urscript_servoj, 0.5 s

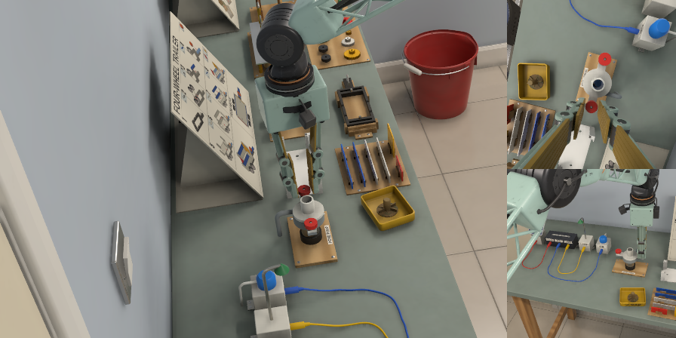R joints 18 61 59 0 60 65, 1005 -308 114, 0 0 -100, 99 13 0, 29. Torso joints 165. Camera 1065 984 1196, 2 -78 -62, -99 8 -14
servoj([0.3062, 1.0689, 1.0212, -0.0009, 1.0501, 1.1378])
rq_move(213)
set_torso([0.165])

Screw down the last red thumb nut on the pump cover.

servoj([0.3068, 1.0685, 1.0211, 0.0012, 1.0505, 0.3407])
rq_move(212)
